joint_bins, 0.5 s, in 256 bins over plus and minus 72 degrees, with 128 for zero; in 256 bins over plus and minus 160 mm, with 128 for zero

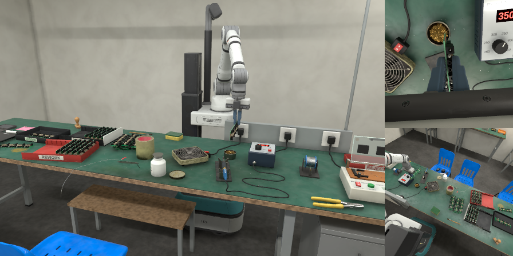R joints 73 31 96 0 53 20, 218 -534 195, 0 -1 -100, 100 -7 0, 8. Torso joints 466. Base. Camera 336 -1848 569, -24 92 -30, 97 25 0

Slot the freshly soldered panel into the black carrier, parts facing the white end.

128 128 128 128 128 128 1 128 32 129 127
